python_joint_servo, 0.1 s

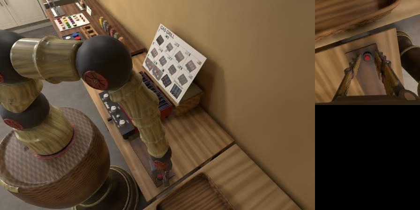R joints 55 23 53 92 1 11 -118, 282 -361 43, 0 0 -100, -88 48 0, 42. Torso joints 391. Base. Camera 79 -542 946, 45 43 -78, 69 -72 0
arm.servo_j([0.966, 0.405, 0.928, 1.613, 0.025, 0.190, -2.064])
arm.gripper.move(0.042)
torso.move(0.391)
base.move(0.000, 0.000, 0.000)

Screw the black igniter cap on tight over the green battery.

arm.servo_j([0.966, 0.411, 0.929, 1.609, 0.023, 0.188, -2.062])
arm.gripper.move(0.018)
